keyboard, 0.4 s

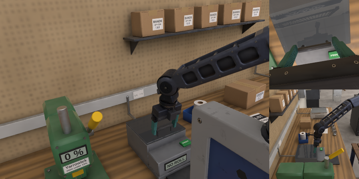R 88 471 715, -10 98 18, 88 1 47, 92. Camera 1508, -3 37 93, 100 8 0

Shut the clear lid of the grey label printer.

> z18
